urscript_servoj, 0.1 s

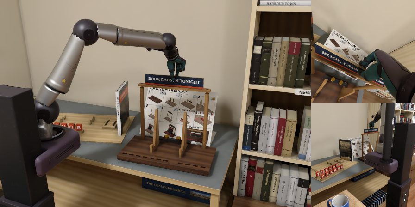R joints 50 33 8 68 31 52 -58, 566 -370 397, 9 -1 -100, 100 -1 9, 3, tips 16 35 124, 26 52 126, 7 54 125, -10 43 57, -21 39 53. Torso joints 795. Base. Camera -788 -826 802, 86 35 -36, 38 -93 -1
servoj([0.8800, 0.5716, 0.1348, 1.1785, 0.5372, 0.9020, -1.0056])
rq_move(248)
set_thumb([0.016, 0.035, 0.124])
set_index([0.026, 0.052, 0.126])
set_middle([0.007, 0.054, 0.125])
set_ring([-0.010, 0.043, 0.057])
set_little([-0.021, 0.039, 0.053])
set_torso([0.795])
set_base([0.000, 0.000, 0.0000])

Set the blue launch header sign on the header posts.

servoj([0.8819, 0.5776, 0.1381, 1.1898, 0.5414, 0.8873, -1.0162])
rq_move(255)
set_thumb([0.020, 0.056, 0.116])
set_index([0.021, 0.041, 0.122])
set_middle([0.006, 0.046, 0.121])
set_ring([-0.010, 0.042, 0.056])
set_little([-0.020, 0.039, 0.053])
